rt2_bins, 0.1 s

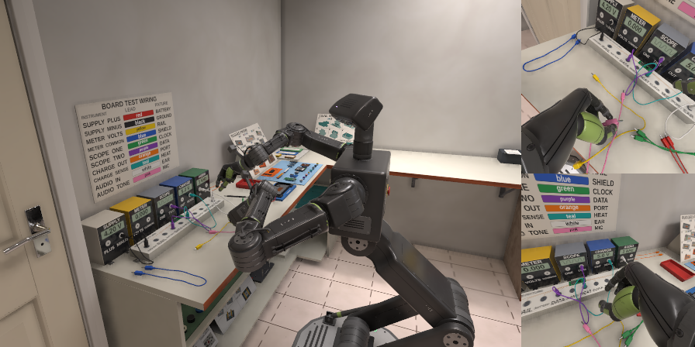R 567 50 189, 42 38 -82, 76 -64 9, 10, tips 15 29 124, 15 65 125, 7 43 75, -10 40 66, -21 39 60. L 459 109 89, 38 -65 -65, -59 -71 37, 2, tips 16 -35 124, 16 -58 125, 7 -45 63, -10 -43 56, -22 -42 51. Base. Camera -96 1132 665, 38 -87 -32, -92 -40 -2

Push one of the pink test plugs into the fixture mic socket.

0 128 128 128 128 128 128 229 128 128 128 128 128 128 128 128 128 128 128 128 128 128 128 128 128 128 128 128 128 255 128 128 128 128 128 128 128 128 128 128 128 128 128 128 128 126 152 120
